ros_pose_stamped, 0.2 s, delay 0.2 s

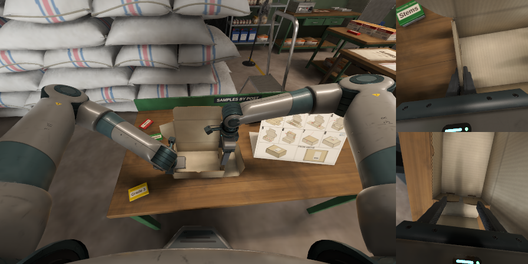R 498 -120 89, 1 1 -100, 100 1 1, 87. L 462 119 21, 35 2 -94, 3 -100 -1, 8. Base. Head 0 49. Camera 132 0 674, 66 0 -75, 0 -100 0
right_pose: {position: {x: 0.4976, y: -0.1197, z: 0.0888}, orientation: {x: 0.702, y: 0.712, z: 0.006, w: 0.002}}
right_gripper: {position: 0.0872}
left_pose: {position: {x: 0.4619, y: 0.1194, z: 0.0209}, orientation: {x: -0.984, y: -0.016, z: -0.177, w: 0.006}}
left_gripper: {position: 0.0085}
base: {forward: 0.0000, left: 0.0000, turn_left: 0.000}
head: {pan: 0.001, tilt: 0.852}

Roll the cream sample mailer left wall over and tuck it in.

right_pose: {position: {x: 0.4893, y: -0.1170, z: 0.1126}, orientation: {x: 0.730, y: 0.684, z: 0.002, w: -0.007}}
right_gripper: {position: 0.0880}
left_pose: {position: {x: 0.4616, y: 0.1190, z: 0.0211}, orientation: {x: -0.985, y: -0.014, z: -0.173, w: 0.002}}
left_gripper: {position: 0.0004}
base: {forward: 0.0000, left: -0.0001, turn_left: 0.000}
head: {pan: -0.001, tilt: 0.850}
